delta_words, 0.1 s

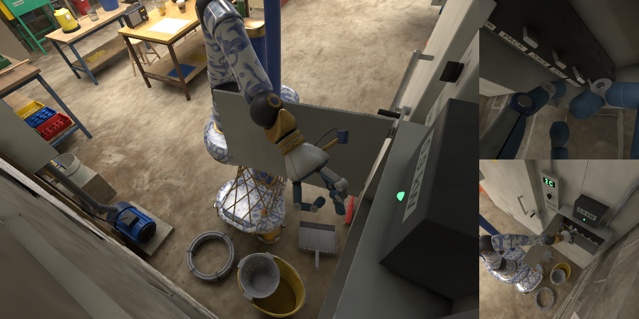R 139 472 237, 50 50 -71, -59 -40 -70, 10, tips 0 0 147, 17 10 109, -16 10 109. Camera 1708, -10 77 63, 99 13 0

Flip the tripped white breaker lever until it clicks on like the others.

R right 38 down 64 away 39 tipaway 9 ccw 16 tipleft 4 open 1t500500500i500500501m500500500
